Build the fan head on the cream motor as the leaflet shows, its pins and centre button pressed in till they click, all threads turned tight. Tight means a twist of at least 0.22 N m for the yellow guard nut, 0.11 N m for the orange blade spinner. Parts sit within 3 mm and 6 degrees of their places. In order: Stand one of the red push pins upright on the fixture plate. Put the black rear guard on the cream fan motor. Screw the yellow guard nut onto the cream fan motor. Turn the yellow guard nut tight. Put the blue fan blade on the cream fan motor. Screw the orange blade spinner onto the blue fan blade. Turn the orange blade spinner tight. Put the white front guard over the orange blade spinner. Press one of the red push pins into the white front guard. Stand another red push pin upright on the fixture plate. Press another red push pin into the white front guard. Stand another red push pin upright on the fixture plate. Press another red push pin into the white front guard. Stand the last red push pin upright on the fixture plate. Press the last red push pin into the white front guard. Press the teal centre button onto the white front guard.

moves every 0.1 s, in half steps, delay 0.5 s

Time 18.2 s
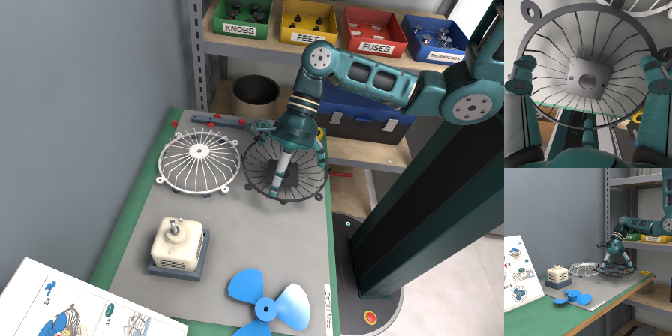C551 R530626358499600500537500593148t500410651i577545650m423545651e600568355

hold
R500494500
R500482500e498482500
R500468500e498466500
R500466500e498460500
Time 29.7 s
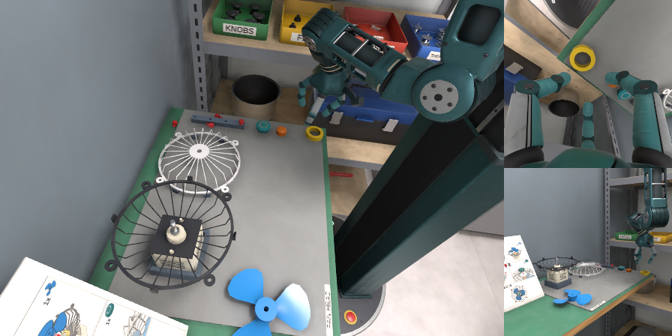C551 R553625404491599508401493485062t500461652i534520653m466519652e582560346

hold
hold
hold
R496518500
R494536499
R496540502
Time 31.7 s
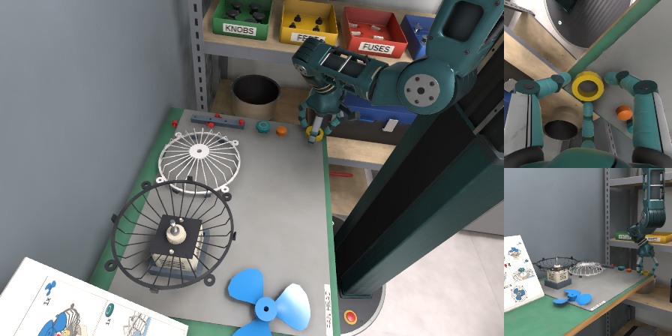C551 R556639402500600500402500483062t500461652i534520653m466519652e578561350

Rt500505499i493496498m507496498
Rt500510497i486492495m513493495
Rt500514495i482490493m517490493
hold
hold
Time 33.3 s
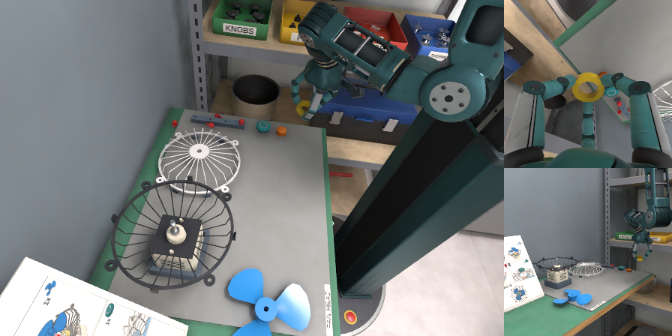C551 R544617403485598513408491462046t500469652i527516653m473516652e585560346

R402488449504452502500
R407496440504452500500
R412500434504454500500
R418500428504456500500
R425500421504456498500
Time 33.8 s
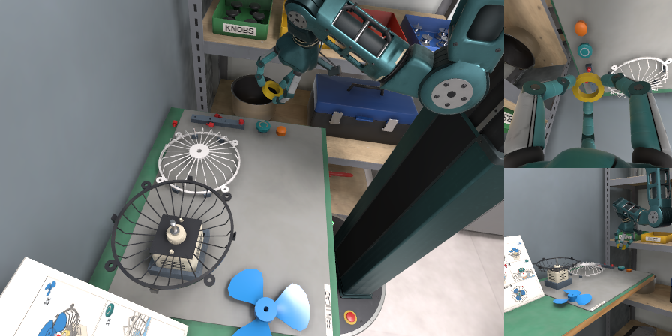C551 R519603398468594513432487428046t500469652i527516653m473516652e585560351

R431500414502458498500
R438500410502458496500
R444500405503458494500
R451500401503458492500
R459500398505460490500
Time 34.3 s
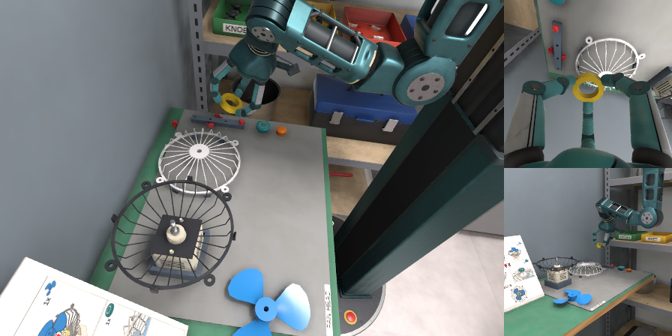C551 R494602380465594503469491405046t500469652i527516653m473516652e574562357

R465498395505462486500
R474498391505462484500
R480498390507462485500
R488500388510462483500
R494500391510462481500
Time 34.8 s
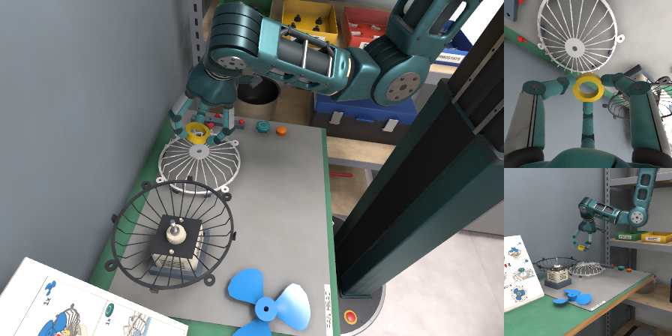C551 R479602354472596494507496400046t500469652i527516653m473516652e561561355

R499500396510464481500
R504506408510470483500
R505524444507482491500
R502538478
R500540498
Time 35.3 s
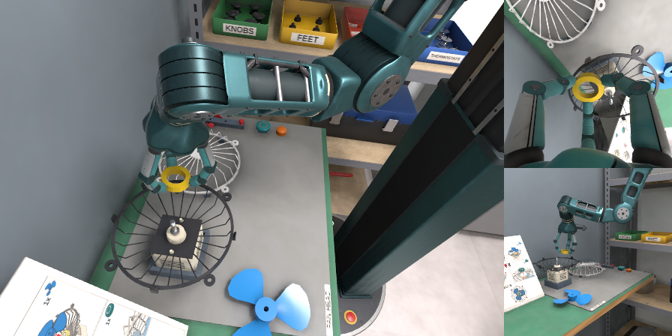C551 R474602327488599494538499408046t500469652i527516653m473516652e546556344

R500530502
R500518502
R500506500
hold
Ri482491493m516492494
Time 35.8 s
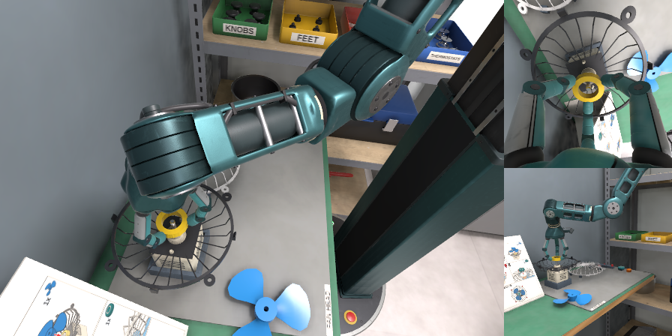C551 R475608308500600501557500418046t500469652i527516653m473516652e538550332

Ri482491493m516492494
Ri483491493m516492494
Ri483491493m516492494
Ri483491493m516492494
Ri483491493m516492494
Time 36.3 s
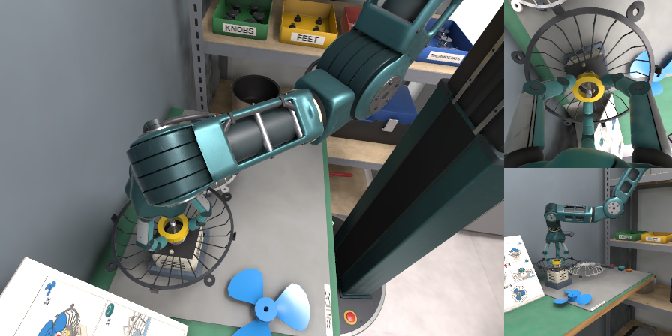C551 R475611308500600500557500418046t500469652i527516653m473516652e538550332

Ri483491493m516492494
R500502500i483491493m517492494
R500510500i483491493m517492494
R502518500i483491493m517492494
R500520500i483491493m516492494
R500516500i483491493m516492494
R500508500i483491493m516492494
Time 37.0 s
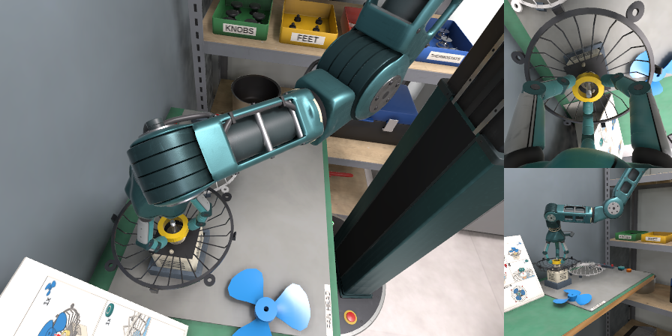C551 R475611308500600500557500418046t500469652i527516652m473516652e538550333

Ri482491493m517492494
Ri482491493m517492494
Ri483491493m517492494
R500500500500508500500t500511496i483492493m516493494
R500502500500546500500i484492494m515493495
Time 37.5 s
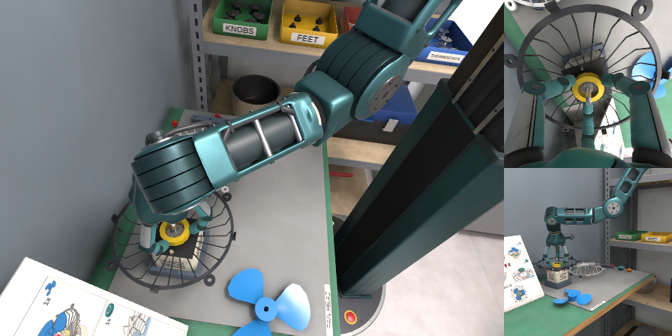C551 R475615308500600500557500418046t500469652i527516652m473516652e538550332

R498502500498590500500t500510496i485493494m514494495
R498502500498610500500i485493494m514494495
R498502500500614500500t500509497i486494495m513494496
R498500500500614500500i486494495m513494496
R498500500498614500500i486494495m513495496
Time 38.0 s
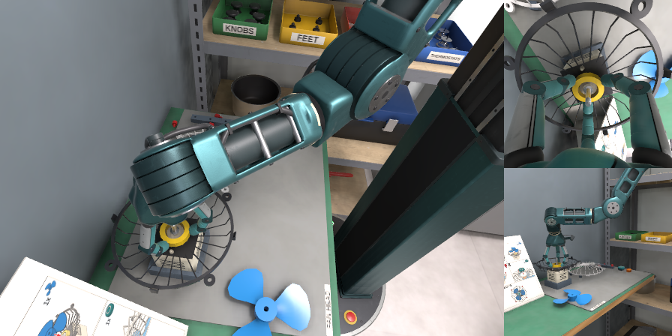C551 R475615308500600500552500414046t500469652i527516652m473516652e538550332

R498500500498614500500i486494495m513495496
R498500500498616500500i486494495m513495496
R498500500496616498500i487494495m513495496
R498500500496614498500i487494495m513495496
R498502500498614500500i487494495m513495496
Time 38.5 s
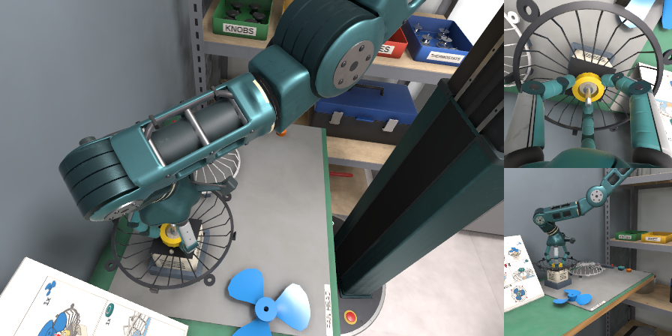C551 R475616308499600500454499411046t500469652i527516652m473516652e522537326

R498502500498614500500i487494495m513495496
R498500500498614500500i487494495m513495496
R498502500498616500500i487494495m513495495
R498502500498616502500i487494495m512495495
R498500500498616502500i487494496m513495496
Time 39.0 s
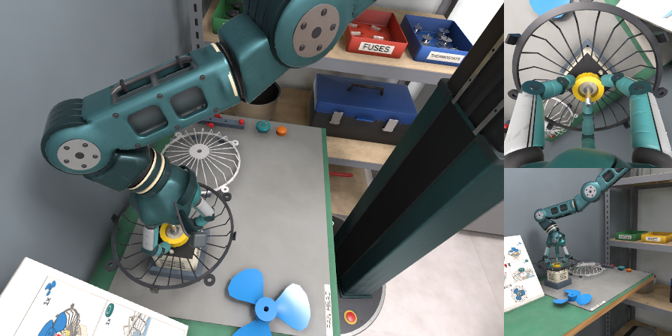C551 R475616308499600501400499497046t500469652i527516652m473516652e513532331

R500500500498616502500i487494496m513495496
R500500500498614502500i487494495m512495496
R500502500500614504500i487494495m512495496
R500500500500614504500i486494495m512495496
R500500500500610504500i487494496m513495496
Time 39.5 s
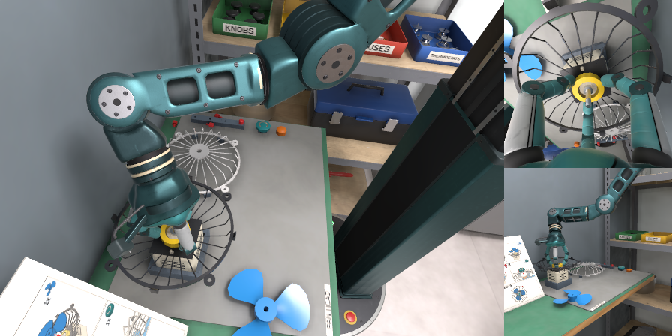C551 R475616308501600501449499586046t500469652i527516652m473516652e526546342

R500500500500602502500i487494496m512495496
R498500500500570504500i487494495m513495496
R498500500500530504500i487494495m512495496
Ri486494495m513495496
Ri487494496m513495496
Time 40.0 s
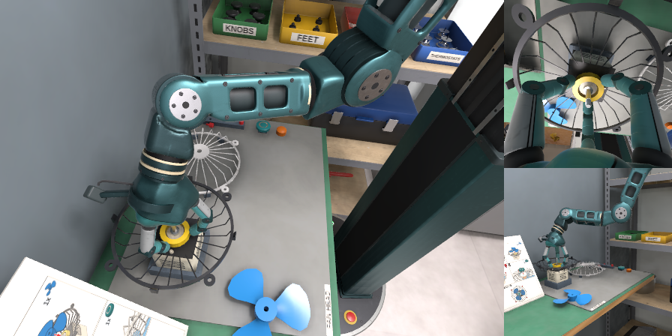C551 R475616308501600500551499586046t500469652i527516652m473516652e543556347

Ri487494496m513495496
Ri487494496m513495496
Rt500506498i491496497m508497497
Rt500501500i498499500m502499500
R500500500500490500500t500499500i501500500m499500500
R500498500500452500500t500499500i501501500m499501500
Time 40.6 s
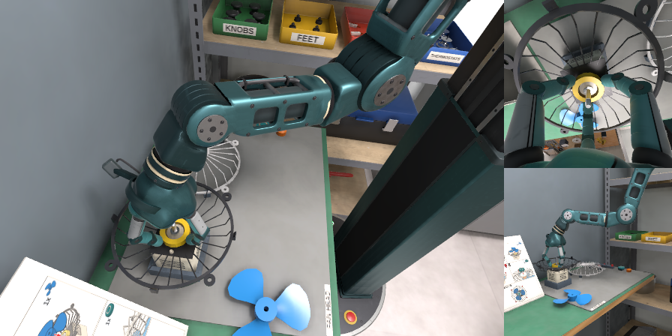C551 R475616308500600500581500558046t500469652i528516652m473516652e549558346

R500500500500416500500t500498500i501501500m499501500
R500500500500396500500t500498500i502501500m498501500
R500500500500388500500t500497500i503502500m497502500
R498498500500386500500t500497500
R498500500500386498500
R500500502500386498500t500498500
R500500502500386500500
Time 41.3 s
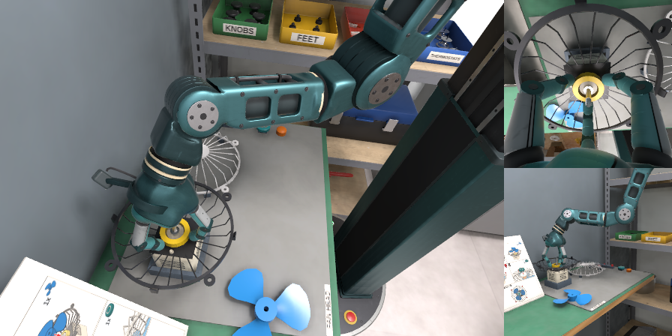C551 R475616308500600500558500582051t500467652i530517652m471517652e546557347

R500498500500386500500
R500498500502386500500
R500500500502388500500
R500500500502386500500
R500498500502386500500
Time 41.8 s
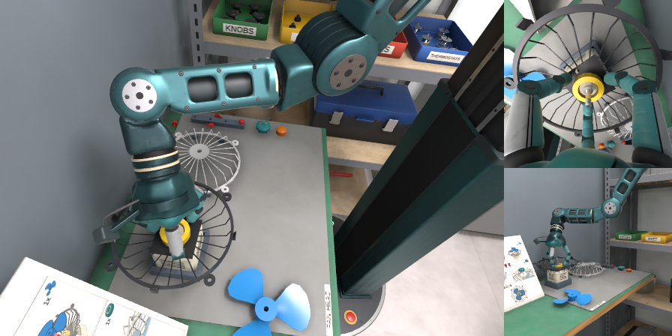C551 R475616308499600500467500594058t500463652i532519652m468519652e530549344

R500498500502386500500
R500498500502386502500
R500498500502386502500
R500500500502388500500
R500502498502386500500
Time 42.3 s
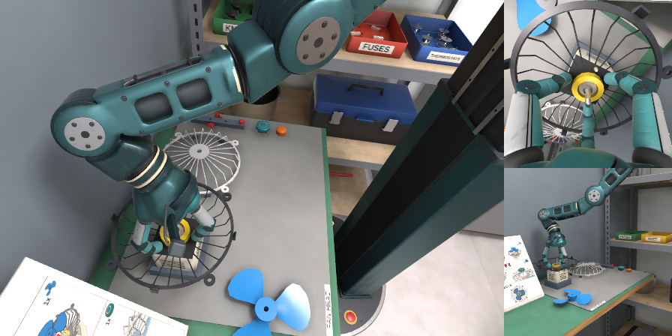C551 R475616308499600499400499506059t500462652i533519652m468519652e515535333

R500502498502386502500
R500502500502386502500
R500500500502386502500
R500500500502386502500
R500500500500386502500
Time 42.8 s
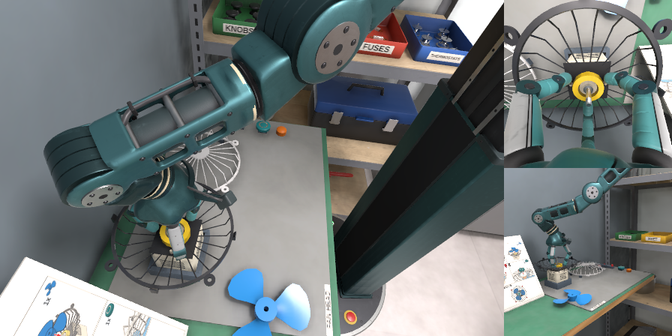C551 R475616308499600499437499422059t500462652i533519652m468519652e518534326

R502500500500388502500
R502502500498388502500
R500502500498386500500
R500500500498392500500
R500500500498398502500
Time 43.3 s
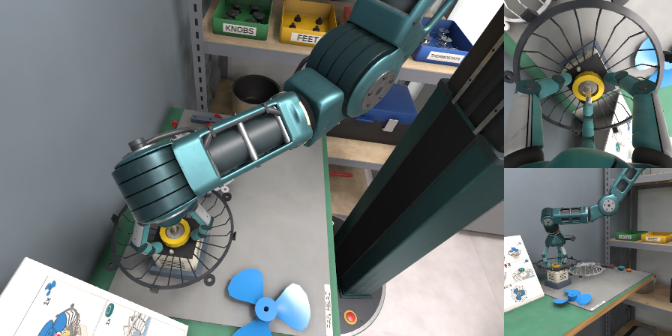C551 R474616308501600500548500412059t500462652i533519652m468519652e536549331

R498500500498426504500
R498498500498468502500
hold
R500500500500500500500
hold
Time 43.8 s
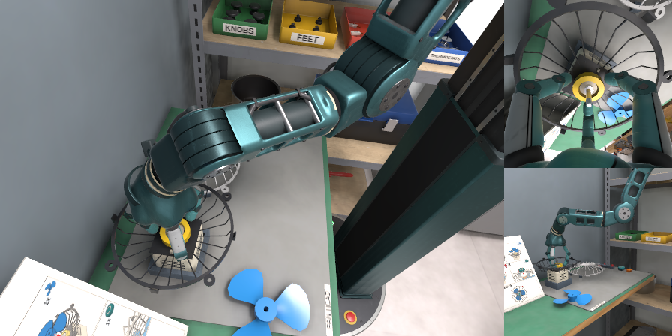C551 R475616308501600501600499498059t500462652i533519652m468519652e548557342

Rt500505500i496497500m504498500
hold
Rt500505500i496497500m504498500
Rt500505500i496497500m504498500
Rt500505500i499500500m499500500
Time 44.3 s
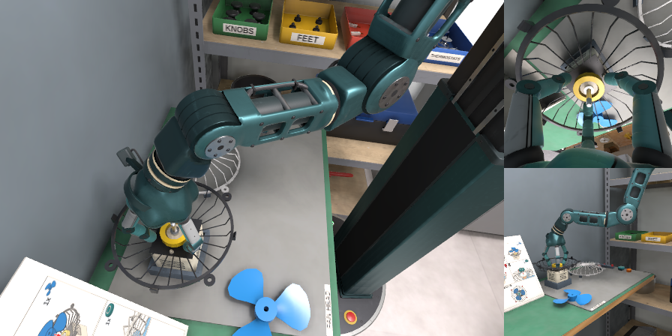C551 R474616308500600500595500530059t500462652i533519652m468519652e549557345

Rt500501500i499499500m501499500
R502502500500528500500t500503499i493496498m507496498
R502502500500568498500t500507497i488493496m512493496
R502502500500596498500t500510496i486492495m514492495
R500502498500608500500
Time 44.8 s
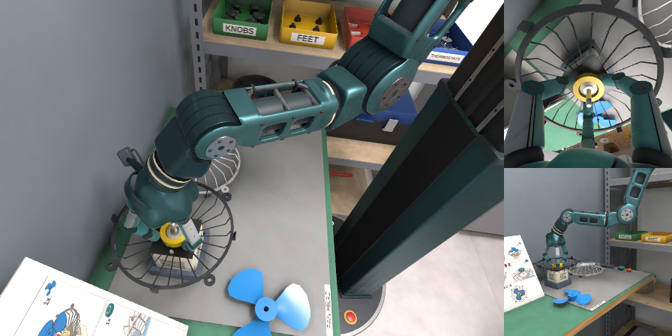C551 R474616308500600500595500530049t500468652i529517653m471517653e549558345

R500500498500612500500
R500500498500614500500
R500500498502616500500
R500500498502616498500
R498500498500614498500
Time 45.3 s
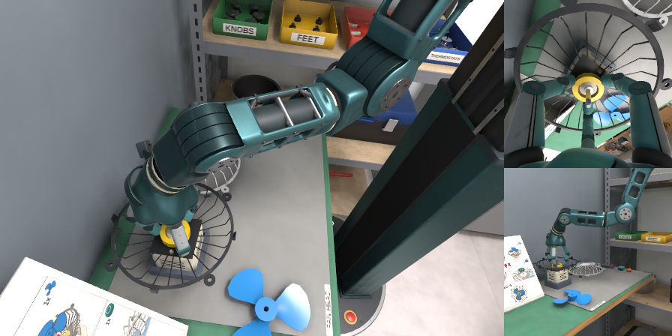C551 R475616308501600500599499488046t500469652i527516652m472516652e547556341

R498500498500614500500
R498500498500614500500
R498500498498614500500
R498500500496614500500
R498500500496614498500
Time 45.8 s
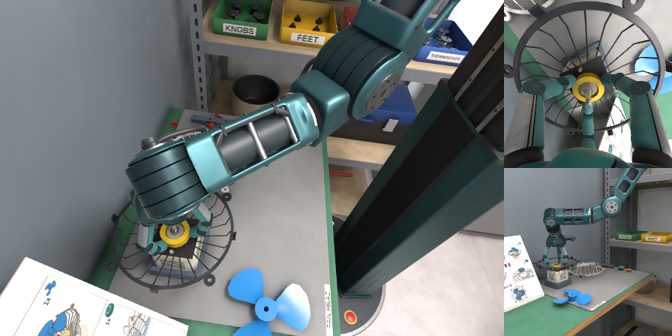C551 R475616308500600499547500412046t500470652i527516652m472516652e534548330

R498500500498616498500
R498500500498616498500
R498500500496616498500
R498500500496616500500
R498500500498614500500
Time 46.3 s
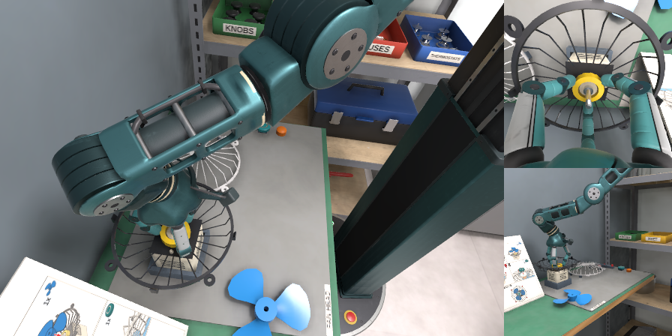C551 R475616308498600500446499416046t500469652i527516652m472516652e518534325

R498500500498614498500
R498500500498616500500
R500500500498616500500
R500500502496616502500
R500500502496614502500
